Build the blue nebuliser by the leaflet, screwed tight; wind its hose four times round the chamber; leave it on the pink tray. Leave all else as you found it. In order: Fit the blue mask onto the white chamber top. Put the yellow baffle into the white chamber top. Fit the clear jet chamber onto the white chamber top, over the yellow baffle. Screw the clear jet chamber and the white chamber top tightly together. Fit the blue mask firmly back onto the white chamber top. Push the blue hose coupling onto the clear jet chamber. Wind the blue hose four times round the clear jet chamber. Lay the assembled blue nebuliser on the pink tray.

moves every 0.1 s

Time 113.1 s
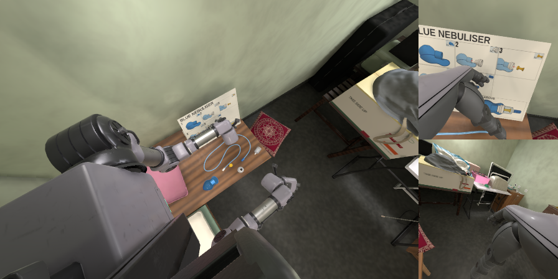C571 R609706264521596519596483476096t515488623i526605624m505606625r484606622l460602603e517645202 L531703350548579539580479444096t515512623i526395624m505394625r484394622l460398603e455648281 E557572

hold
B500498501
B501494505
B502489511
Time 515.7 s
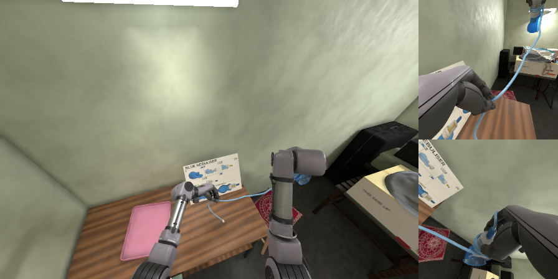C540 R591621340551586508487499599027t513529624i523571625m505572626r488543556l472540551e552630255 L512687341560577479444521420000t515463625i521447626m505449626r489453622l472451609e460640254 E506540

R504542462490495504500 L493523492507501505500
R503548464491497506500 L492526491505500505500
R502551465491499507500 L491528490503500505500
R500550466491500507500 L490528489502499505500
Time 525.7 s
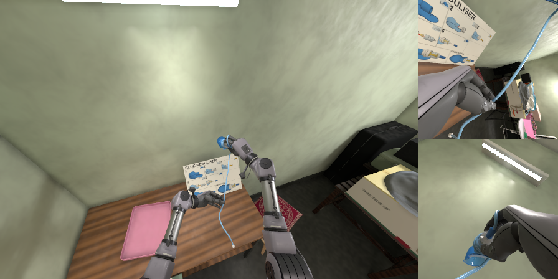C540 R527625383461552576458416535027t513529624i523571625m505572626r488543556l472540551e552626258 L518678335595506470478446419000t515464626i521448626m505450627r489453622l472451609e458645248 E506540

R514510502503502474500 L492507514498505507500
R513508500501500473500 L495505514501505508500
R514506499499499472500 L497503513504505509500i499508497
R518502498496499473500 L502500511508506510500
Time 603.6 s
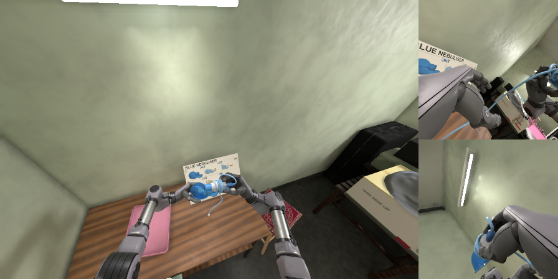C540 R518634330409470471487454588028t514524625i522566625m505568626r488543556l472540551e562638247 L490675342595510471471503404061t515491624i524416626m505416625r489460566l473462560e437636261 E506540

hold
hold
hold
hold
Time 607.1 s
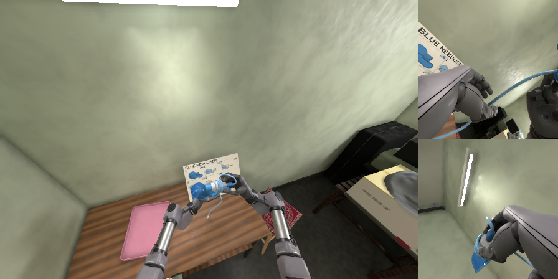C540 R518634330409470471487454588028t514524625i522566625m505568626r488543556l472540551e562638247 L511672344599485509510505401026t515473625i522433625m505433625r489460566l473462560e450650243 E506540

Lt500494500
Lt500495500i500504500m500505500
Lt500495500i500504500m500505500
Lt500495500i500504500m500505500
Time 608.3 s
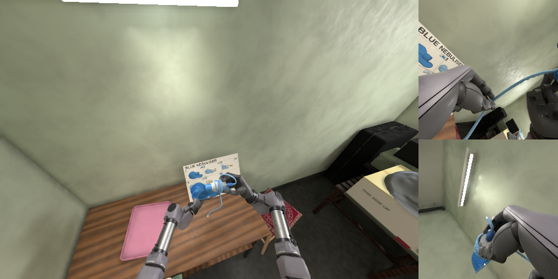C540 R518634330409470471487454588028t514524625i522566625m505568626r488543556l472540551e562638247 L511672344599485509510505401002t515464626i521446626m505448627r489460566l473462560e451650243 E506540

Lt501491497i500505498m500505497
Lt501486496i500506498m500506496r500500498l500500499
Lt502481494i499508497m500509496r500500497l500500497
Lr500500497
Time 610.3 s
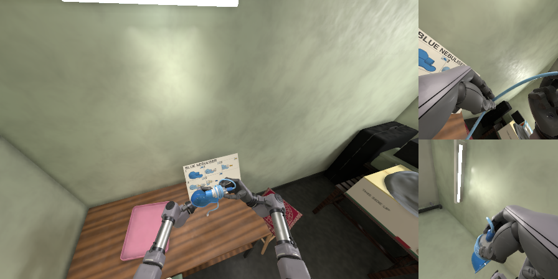C540 R518640326413468464474467591028t514524625i522566625m505568626r488543556l472540551e563640245 L508677344600499503503508400000t514463626i521447626m505449627r488457556l472460551e449649245 E506540

R510530479479482491500 L494520496505510521500
R512532479479482488500t502523493i499489497m500488496 L496521495505510521500
R514533481480484484500t503526493i499488497m500487496 L499522495505509521500
R513533483482486481500t503528491i499487496m500486495 L500523495505507521500
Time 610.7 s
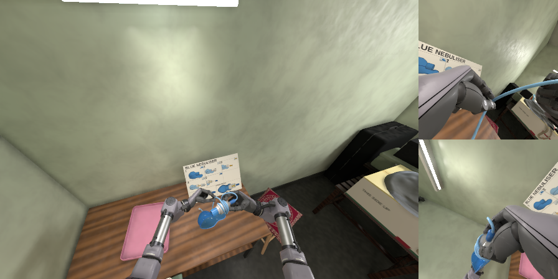C540 R523653317418469453450501587028t514524625i522566625m505568626r488543556l472540551e566641243 L506686341595528491486514402000t514463626i521447626m505449627r488457556l472460551e448647248 E506540

R511536484483488478500 L499527495505506521500
R507540484484489476500 L496531496504504521500
R502544485487491474500 L491536496503502521500
R497546486489491473500 L487539494503500520500
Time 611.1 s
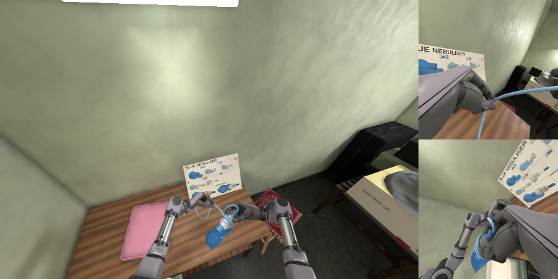C540 R526670310417484446444537574027t514525625i522565625m505568626r488543556l472540551e567641242 L504700339583555487476514404000t514463626i521447626m505449627r488457556l472460551e451646248 E506540

R492547487492491472500t502520494i499491497m500489496 L482541492503500520500
R491542490495490472500t503521494i499490497 L482539492503501519500
R495532496499489472500 L487530496503502517500
R501522503502488471500 L492521500503502516500
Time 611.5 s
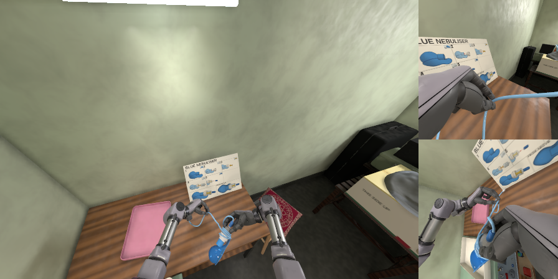C540 R524688306424511435455564563028t514524625i522566625m505568626r488543556l472540551e559639246 L497716336565575489471511405000t514463626i521447626m505449627r488457556l472460551e452647247 E506540

R509509510506487472500t502524493i499489497m500487496 L499508505504503513500
R516500515509485473500t503527492i499487496m500486495 L505500507504504510500
R522490521511484475500t503528491 L510491511503505507500
R526482525512484476500 L514484512502506504500
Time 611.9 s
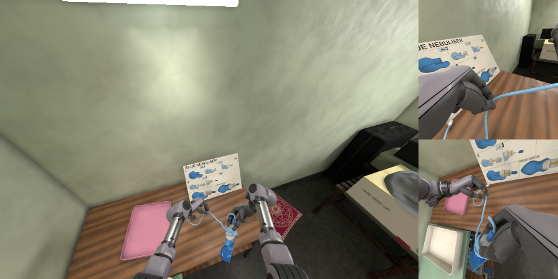C540 R530691311448542426469571563027t514525625i522566625m505568626r488543556l472540551e552631254 L497717339553584490465511407000t514463626i521447626m505449627r488457556l472460551e456644250 E506540

R531472528512484477500 L519478512502508503500
R533465530513484478500 L523472512502509502500
R535458532513484480500 L527465513501509500500
R533455532512485482500 L527463511500508500500
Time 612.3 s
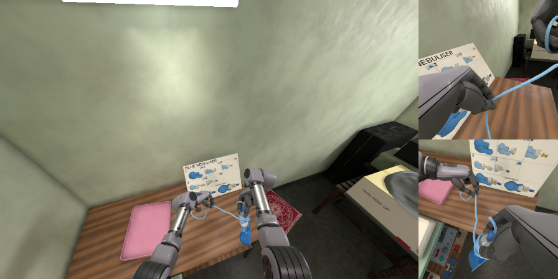C540 R545679322480566428477568569027t514525625i522566625m505569626r488543556l472540551e550620262 L506707344550586486454513412000t515463626i521447626m505449627r488457556l472460551e461638256 E506540

R532451532512485484500 L526461511500508499500
R530450532513485485500 L525459511500508499500
R527450532515485487500t502524493i499489497m500487495 L522458511499507499500
R523451533516485488500t502521494i499490497m500488496 L521458510498505499500
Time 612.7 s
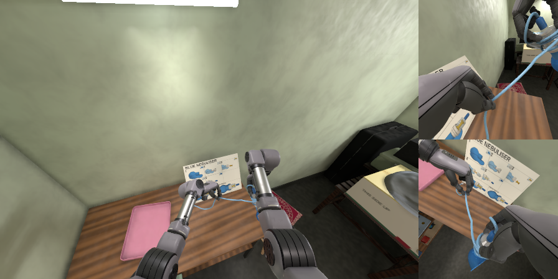C540 R558660336509580440475560576027t514525625i522566625m505569626r488543556l472540551e549608268 L516690348549585481445513417000t515463626i521447626m505449627r488457556l472460551e466631262 E506540

R521451534518483489500t502520495m500489496 L519458510497504498500
R518451535519482491500 L517460509496503498500
R512456535520481493500 L514465507494500497500m500508496
R508459536522480494500 L511470505492497496500
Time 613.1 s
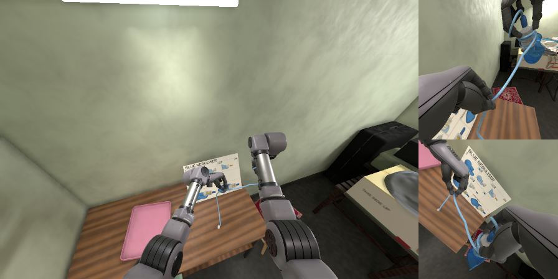C540 R566640351532589469462542582028t514524625i522566625m505568626r488543556l472540551e550601271 L524674351550582474443510419000t515463626i521447626m505450626r488457556l472460551e469622267 E506540

R500468534522479496500 L506478504489494495500
R493474532523479499500t502523494i499489497m500488496 L502485503487492495500
R487480530523480502500t503525492i499488496m500487495 L499492503485490494500
R483486527523481505500t503528491i499487496m500485494 L497499501484488493500
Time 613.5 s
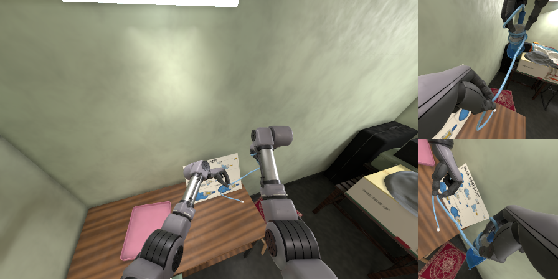C540 R564629366538592508440518578027t515525625i522566625m505568626r488543556l472540551e549602270 L525667353559573467452499412000t515463626i521447626m505450626r488457556l472460551e469619269 E506540

R478492524523482508500 L495507499482486491500
R472499520523483511500 L493515495480485490500
R465510514521485516500 L488526491479485490500
R459520509519486520500 L482534487478484490500
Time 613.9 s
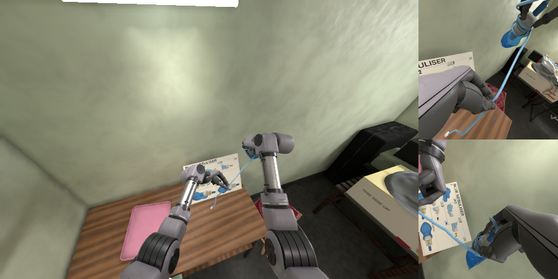C540 R553628376519588544423486562027t515525625i522566625m505568626r488543556l472540551e550611267 L523671351575555463469479407000t514463626i521447626m505450626r488457556l472460551e466623268 E506540

R456526505516489524500 L477539484478484490500
R456526501512492527500 L476538483480486489500
R462520499509495527500 L479530486484488490500
R469513499506497526500 L483522489488490491500
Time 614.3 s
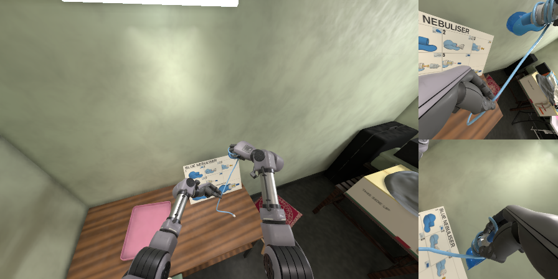C540 R535637378484579560427450547027t515525625i522566625m505568626r488543556l472540551e551622261 L515685345589532467483457412000t514463626i521447626m505449626r488457556l472460551e459634261 E506540

R477506499504499522500 L489514492491493492500
R484502499502499518500 L492508495494495493500
R491500499501499511500 L496503497497497496500
hold
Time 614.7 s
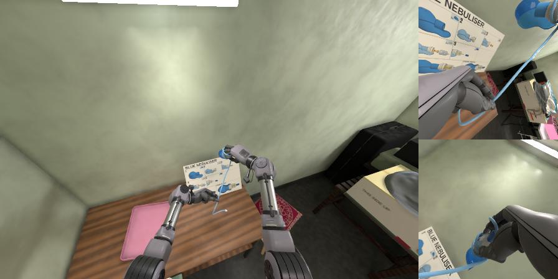C540 R527638378465570562442432544027t515525625i522566625m505568626r488543556l472540551e551625259 L511688342594521472486450415000t514463626i521447626m505449626r488457556l472460551e455638258 E506540

L501500500
hold
hold
hold
Rt503534488i499483495m500482493
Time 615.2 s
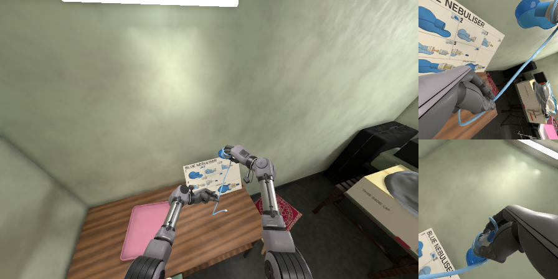C540 R527638378464570562442431544027t515525625i522565625m505568626r488543556l472540551e551625259 L511688342594521472486450415000t514463626i521447626m505449626r488457556l472460551e456638258 E506540

Rt504536486i499482494m500481492
hold
Rt504537486
hold
R498499499500500501500
R492495497501498507500 L501499496500499497500
R484491493501495515500 L501498492500497494500
R480488489500494521500 L500498490500496492500
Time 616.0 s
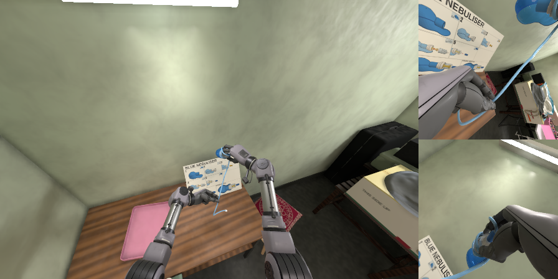C540 R523636376456565561448425541027t515525625i522565625m505568626r488543556l472540551e552626258 L512688341595517474485450414000t514463626i521447626m505449626r488457556l472460551e455641255 E506540

R478487486499493525500 L500498492500495491500
R478486485498492528500 L499499495501495491500
R481487483496491529500 L498501497501495491500
R485488482495491529500 L495502500502495492500
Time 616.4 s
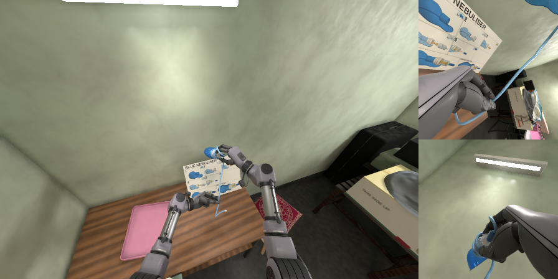C540 R513629370429545554474412540027t515525625i522565625m505568626r488543556l472540551e553629256 L512687339598506480485453413000t514463626i521447626m505449627r488457556l472460551e453645250 E506540

R488488480493490529500 L493503501503495493500
R493489479491489528500 L493502501504496495500
R497490479490488527500 L493502501504496497500
R501491479488487525500 L493502501505496498500
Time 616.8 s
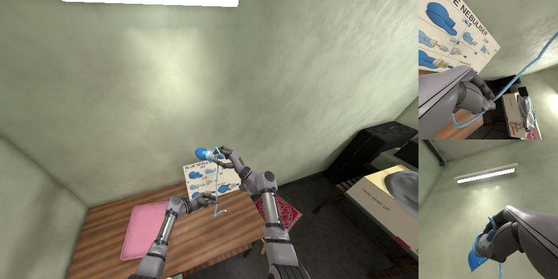C540 R509624361409519538503413549027t515525625i522565625m505568626r488543556l472540551e554633253 L509688340599499486487458410000t514463626i521447626m505449627r488457556l472460551e451646248 E506540

R504493478486485524500 L494502501506497499500
R508494477485483521500 L497503501506498501500
R512496476485482520500 L499503501507498503500
R517498474484480518500 L500504500509498505500
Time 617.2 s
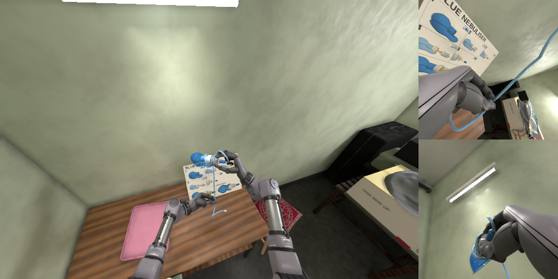C540 R512620351401494515514428568026t515525625i522565625m505568626r488543556l472540551e557637248 L507689340599501490491467406000t514463626i521447626m505449627r488457556l472460551e450647247 E506540

R520501472484479516500 L501503500510499506500
R525502470484478514500 L501502501511500507500
R528506467484477513500 L502502502512501508500
R533511463483476510500 L502504501513502510500
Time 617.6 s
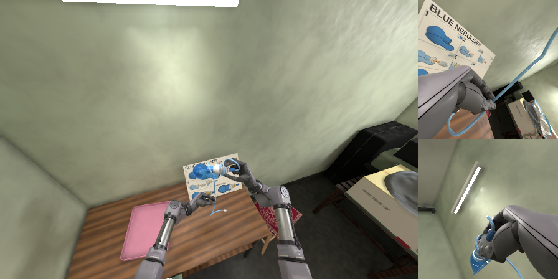C540 R522621337404474489504449586026t515525625i522565625m505568626r488543556l472540551e564642243 L507691340599513491494481402000t514463626i521447626m505449627r488457556l472460551e450648246 E506540

R534515461483476507500 L503505502513502512500
R534522457483476503500 L502507502514503513500
R530530456484477500500 L500510501513503514500
R524538457484480497500 L495514500512503515500
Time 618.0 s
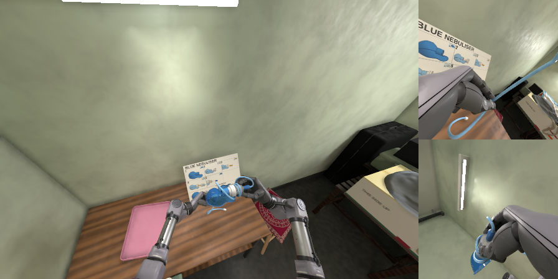C540 R535629320413463466476470592026t515525625i522565625m505568626r488543556l472540551e574646233 L508694341594532492492499400000t514463626i521447626m505449627r488457556l472460551e452647247 E506540

R517544459485482495500 L492519498510503515500
R507550461486485493500 L486524497508502515500
R499554463487487492500 L481527497506501515500
R491556466488488491500 L476530496505501515500
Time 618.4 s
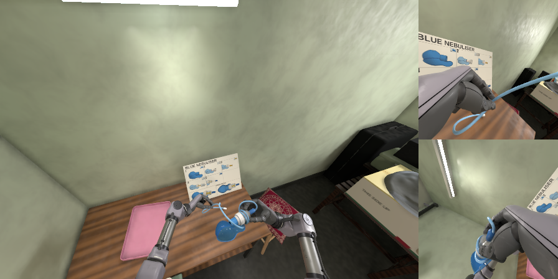C540 R539648303419462456455492589026t515525625i522565625m505568626r488543556l472540551e578650224 L502704340585552494488509401000t514463626i521447626m505449627r488457556l472460551e451648246 E506540

R485554471489490491500 L473530495504500515500
R481549475491491491500 L472528495503500514500
R480542479493493492500 L473525493501500512500
R482534483495494493500 L476521495501500510500
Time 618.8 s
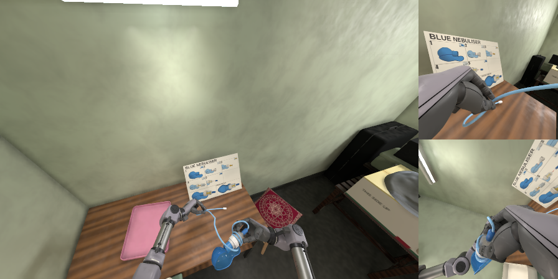C540 R533668292420465451445510583026t515525625i522565625m505568626r488543556l472540551e573653221 L491716338574567496485510402000t514463626i521447626m505449627r488457556l472460551e448649245 E506540

R484527487496495494500 L480515497501500508500
R491515493498497496500 L489508498
hold
hold
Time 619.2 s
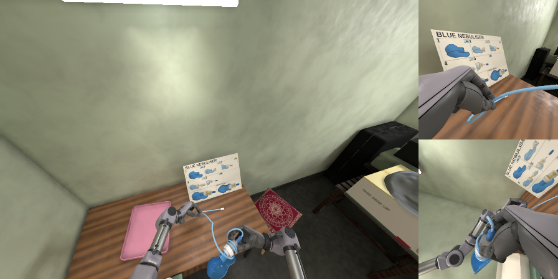C540 R529676288421467449442517579026t515525625i522565625m505568626r488543556l472540551e570653221 L485721337569572497485510402000t514463626i521447626m505449627r488457556l472460551e446649245 E506540

hold
L500500500
hold
hold
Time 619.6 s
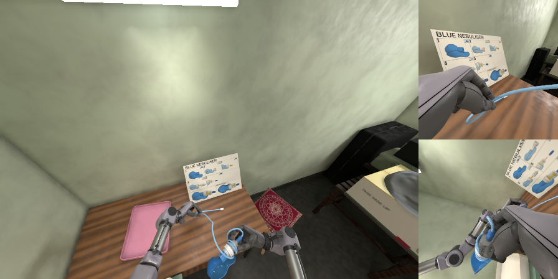C540 R529676288421467448442516579026t515525625i522565625m505568626r488543556l472540551e570653221 L485721337569572497485510402000t514463626i521447626m505449627r488457556l472460551e446649244 E506540

hold
hold
hold
hold
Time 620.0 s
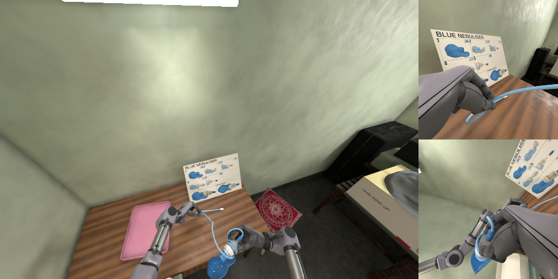C540 R529676289421467448442516579026t515525625i522565625m505568626r488543556l472540551e570653221 L485721337569572497485510402000t514463626i521447626m505449627r488457556l472460551e446649245 E506540

hold
hold
hold
hold
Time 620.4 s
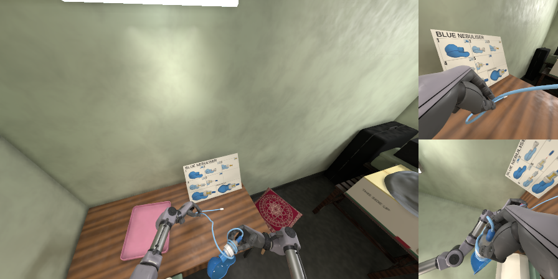C540 R529676289421467448442516579026t515525625i522565625m505568626r488543556l472540551e570653221 L485721337569572497485510402000t514463626i521447626m505449627r488457556l472460551e446649245 E506540

R489510496496498498500 L483503498500499504500
R479521491494496496500 L466506496501498508500
R473532490494493490500 L454510497502498512500
R476537494497491483500 L457510503504497513500
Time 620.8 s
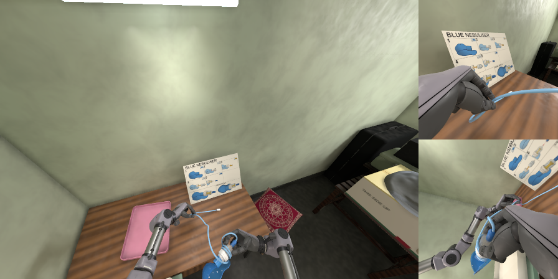C540 R522684285421469446439525575026t515525625i522565625m505568626r488543556l472540551e565654223 L474723336562579499486510401000t514463626i521447626m505449627r488457556l472460551e442651241 E506540

R486535502501489477500 L466508510505497512500
R495531506505488474500 L475506511504498510500
R506524512508487473500 L484505508503498509500
R513517517509487473500 L491504505503499507500
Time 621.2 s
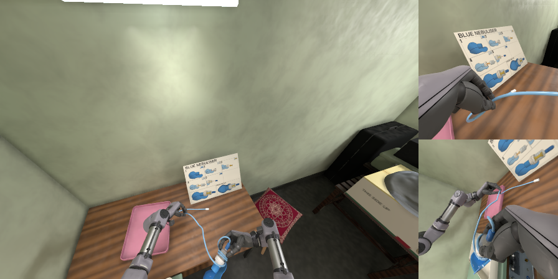C540 R519698287426498433439543567026t515525625i522565625m505568626r488543556l472540551e559649233 L462726340549587505487513402000t514463626i521447626m505449627r488457556l472460551e439651242 E506540

R520510520510487474500 L497505501502500505500
R524505522510487474500 L501504500501501504500
R528498526511487474500 L507504498500502502500
R531492529511487474500 L513505496499503501500
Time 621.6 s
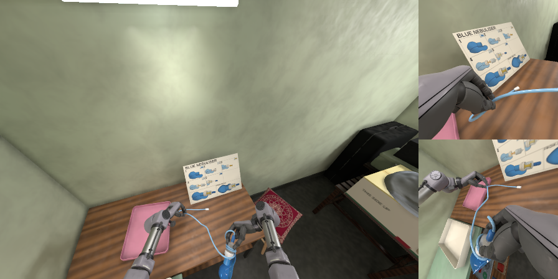C540 R529702295444533424446555563026t515525625i522565625m505568626r488543556l472540551e557641245 L462728340544589506485514402000t514463626i521447626m505449627r488457556l472460551e441651242 E506540

R534485532511487474500 L519505494498503500500
R535479533510487475500 L524503495498504499500
R536472534510487475500 L530501495498505498500
R537466536511488475500 L535498497498505498500
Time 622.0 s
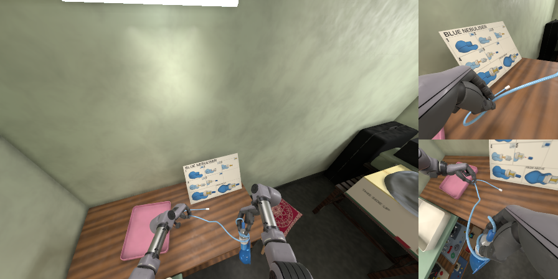C540 R545695309475558423456564563026t515525625i522565625m505568626r488543556l472540551e555630255 L471730337546589501480512403000t514463626i521447626m505449627r488457556l472460551e445650243 E506540

R535461536511489476500 L539494500498505497500
R532459534510490478500 L539491501497506497500
R529456533510491480500 L538486504498506496500
R527454533510493482500 L536481507498506496500
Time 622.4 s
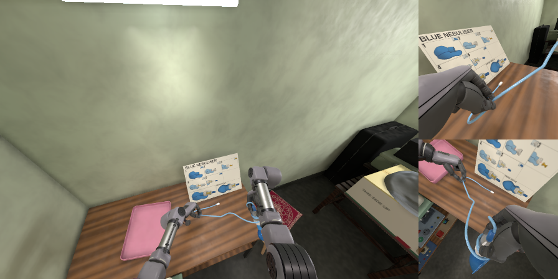C540 R560679323506572431467566567026t515525625i522565625m505568626r488543556l472540551e552619263 L487726338549587495473510404000t515463626i521447626m505449627r488457556l472460551e453647247 E506540

R524451533511494484500 L535476508499506495500
R522450533512494485500 L532471512499506495500
R519450532513494487500 L528468513499506495500
R518449533514495489500 L525465514498506494500
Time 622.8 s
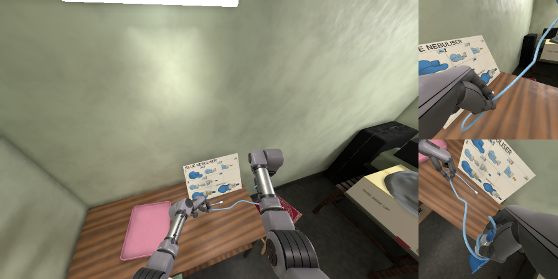C540 R570659337527579445475560576026t515525625i522565625m505568626r488543556l472540551e551609268 L501715341554583489466511407000t515463626i521447626m505449627r488457556l472460551e458642253 E506540

R516448536516494490500 L522463513498506494500
R514451536517493491500 L520464512497505495500
R510453537520491493500 L519466508495504495500
R507454540523489495500 L518468506493503494500
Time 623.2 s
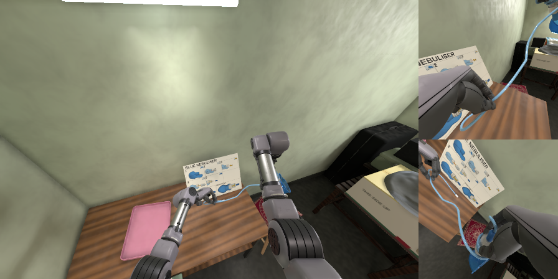C540 R576639353541586469474543586026t515525625i522565625m505568626r488543556l472540551e551600271 L510700346559578482460509409000t515463626i521447626m505449627r488457556l472460551e461636258 E506540

R500461541525487498500 L513474501491502494500
R493469541526486501500 L508481498488499493500
R485480538526487505500 L502490496486496493500
R478487536527487509500 L498496494485494492500
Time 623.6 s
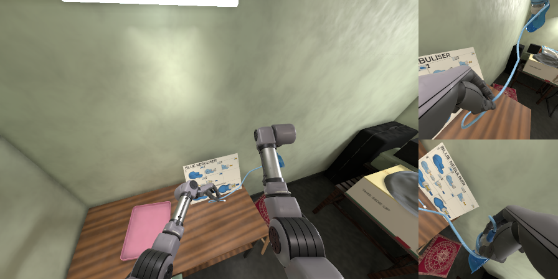C540 R574625371542590508458512590026t515525625i522565625m505568626r488543556l472540551e551600271 L514691345567569471461499408000t515463626i521447626m505449627r488457556l472460551e461633261 E506540

R472492531526488512500 L493501493486493492500
R469494526524489515500 L490504493486493492500
R465495522524491518500 L488505494486492491500
R465494518523492521500 L489503495487492491500
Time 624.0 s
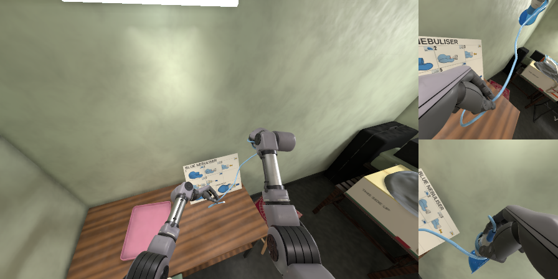C540 R561622384521587544447472580026t515525625i522565625m505568626r488543556l472540551e551607268 L511691343577554466470484406000t515463626i521447626m505449627r488457556l472460551e458636260 E506540

R465491512521493523500 L490503495489492491500
R467488509519493524500 L492502496490493490500
R468484505517494525500 L495500497491493490500
R469480502516494527500 L496498497492494489500
